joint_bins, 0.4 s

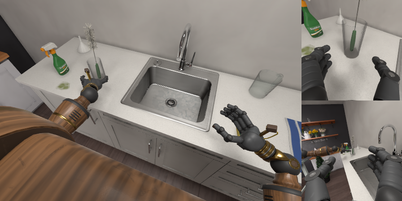R joints -4 17 105 114 -65 13, 495 -107 249, 32 93 18, 95 -30 -11, 84, tips 0 -52 145, 23 50 147, 0 50 147, -23 50 147. L joints -3 37 94 -17 -44 151, 603 577 113, 75 53 -41, 57 -82 0, 108, tips 0 63 145, 23 -62 147, 0 -62 147, -23 -61 147. Torso joints 916. Camera 121 29 724, 58 24 -78, 38 -93 0

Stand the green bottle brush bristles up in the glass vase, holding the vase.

128 128 128 128 128 128 172 128 128 128 128 128 128 128 128 128 128 128 128 128 128 127 128 129 128 219 128 128 128 128 128 128 128 128 128 128 128 128 128
